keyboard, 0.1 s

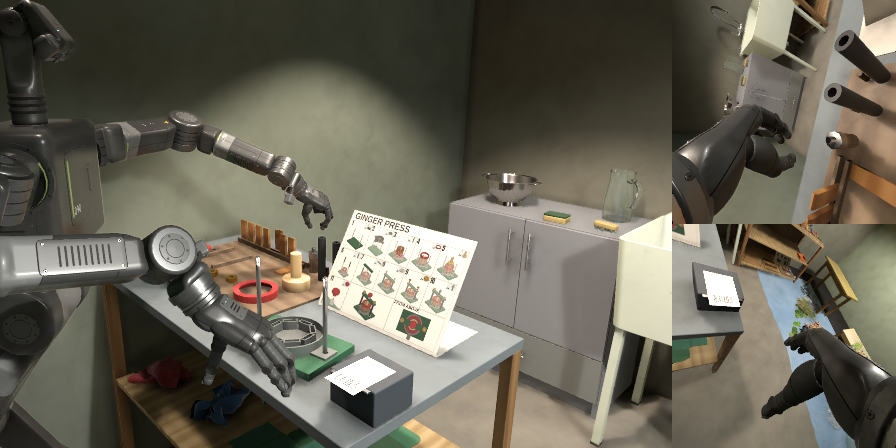R -126 444 704, 0 100 0, 100 0 -4, 96, tips 15 -12 123, 21 106 124, 4 106 125, -13 107 122, -28 104 102. L -57 482 1639, -4 91 40, -99 0 -10, 22, tips 15 -28 124, 23 -65 125, 6 -65 126, -10 -40 66, -21 -39 59. Base. Camera 1434, 0 28 96, 100 -1 0

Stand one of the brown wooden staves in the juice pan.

L> a13 f5 w6 q5
